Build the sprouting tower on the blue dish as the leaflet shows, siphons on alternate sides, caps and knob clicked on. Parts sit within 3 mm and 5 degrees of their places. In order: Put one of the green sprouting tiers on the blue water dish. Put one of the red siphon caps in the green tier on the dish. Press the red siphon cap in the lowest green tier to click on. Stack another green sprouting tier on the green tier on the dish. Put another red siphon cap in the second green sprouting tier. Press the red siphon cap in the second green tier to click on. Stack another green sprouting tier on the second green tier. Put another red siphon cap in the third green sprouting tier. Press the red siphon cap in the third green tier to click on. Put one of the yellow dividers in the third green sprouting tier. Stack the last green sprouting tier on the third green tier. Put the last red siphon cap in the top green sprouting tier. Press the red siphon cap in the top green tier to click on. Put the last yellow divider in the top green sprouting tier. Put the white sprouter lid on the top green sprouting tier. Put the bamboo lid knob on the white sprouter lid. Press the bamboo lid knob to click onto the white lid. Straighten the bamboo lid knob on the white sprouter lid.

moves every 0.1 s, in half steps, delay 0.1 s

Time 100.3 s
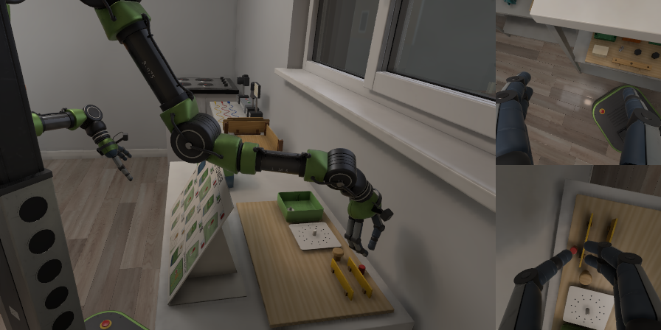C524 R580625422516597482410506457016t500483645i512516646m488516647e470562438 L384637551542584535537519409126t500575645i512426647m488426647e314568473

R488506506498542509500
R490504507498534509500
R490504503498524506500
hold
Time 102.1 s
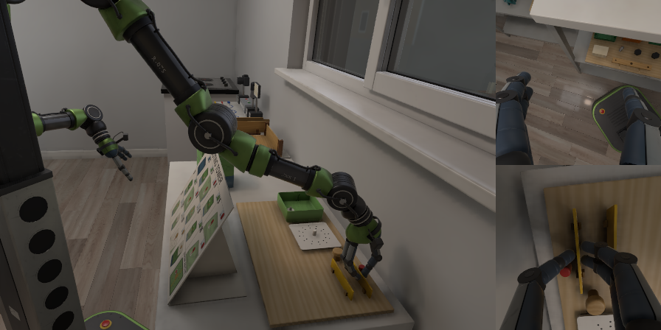C524 R579644419504597478402500481006t500487645i512511646m488509647e480555439 L384637551542584535537519409126t500575645i512426647m488426647e314568473

Rt500502500i500495500m500499500
Rt500504498i500497498m500496498
Rt500515493i500489495m500488494
Rt500524486i500482490m500481490
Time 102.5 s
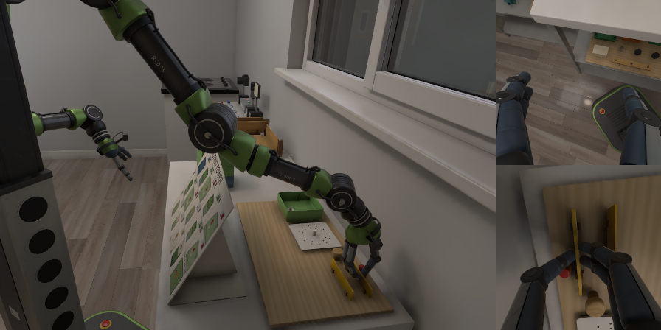C524 R579644419504597478402500481001t500489645i512507647m488507647e480555439 L384637551542584535537519409126t500575645i512426647m488426647e314568473

Rt500525485i500480490m500479489
Ri500480489
R498480499501500498500m500478488
R498450499503496500500
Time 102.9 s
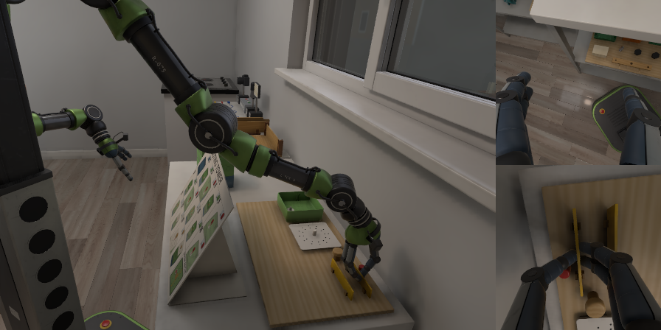C524 R579644419504597478402500481000t500492644i512507646m488506646e480555439 L384637551541584535537519409126t500575645i512426647m488426647e314568473

R493414502506488499500
R488382509510478497500
R476366519512470497500
R462362534515462496500
